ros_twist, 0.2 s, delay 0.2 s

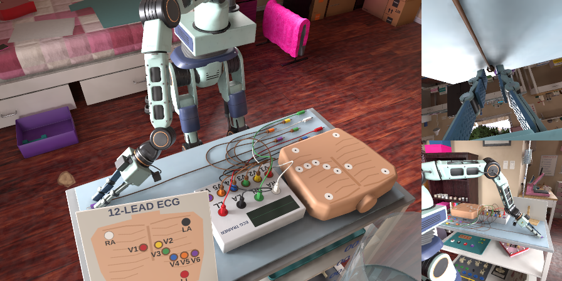R 464 -586 31, -1 -79 -61, 100 -1 0, 21. Base. Camera 1157 -542 860, -65 31 -69, 43 90 0

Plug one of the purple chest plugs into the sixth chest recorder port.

twist: {linear: {x: 0.000, y: 0.000, z: 0.000}, angular: {x: 0.00, y: 0.00, z: 0.00}}
gripper: {position: 0.000}
cmd_vel: {linear: {x: 0.000, y: 0.000}, angular: {z: 0.00}}
